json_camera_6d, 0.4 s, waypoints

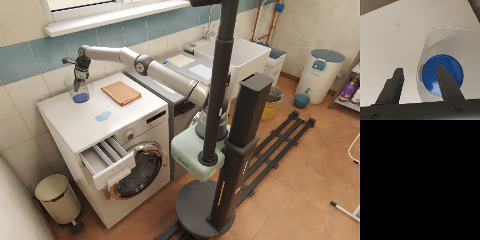R -602 -189 1271, -46 76 46, -40 -64 65, 47. Base. Camera 1652, 1 -77 -64
{"arm": {"position": [-0.602, -0.189, 1.271], "rotation": [-0.791, -0.119, -0.600, -0.400, -0.641, 0.655], "gripper": 0.047}, "base": [0.000, 0.000, 0.000]}

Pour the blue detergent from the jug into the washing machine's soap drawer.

{"arm": {"position": [-0.602, -0.189, 1.270], "rotation": [-0.791, -0.119, -0.600, -0.400, -0.641, 0.655], "gripper": 0.000}, "base": [0.000, 0.000, 0.000]}
